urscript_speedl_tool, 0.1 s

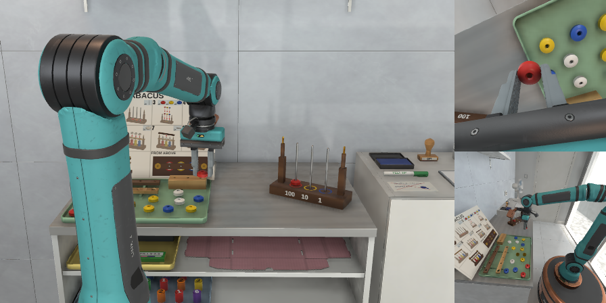R -66 473 1273, -1 100 0, -99 -1 17, 29. Camera 599, 0 31 95, 100 0 0

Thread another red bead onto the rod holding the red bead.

speedl(in_tool([-0.132, -0.153, -0.087, -0.01, -0.01, 0.21]), a=5)
rq_move(255)
